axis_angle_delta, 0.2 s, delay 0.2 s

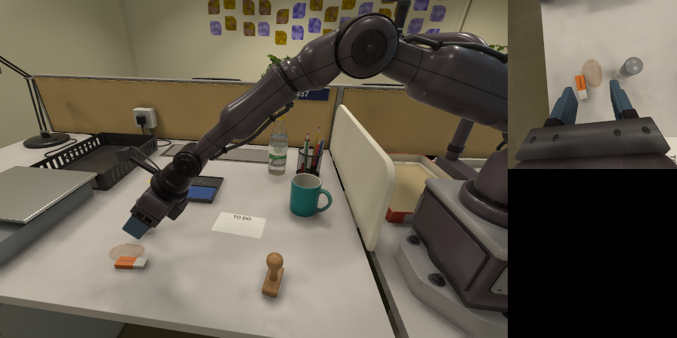R 644 23 96, 64 2 -77, 3 -100 0, 54. Camera 374 376 415, 11 -88 -46, -99 -13 1

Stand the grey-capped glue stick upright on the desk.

position: 1.2 -6.0 3.0; rotation: 0.00 -0.39 -0.92 5.3
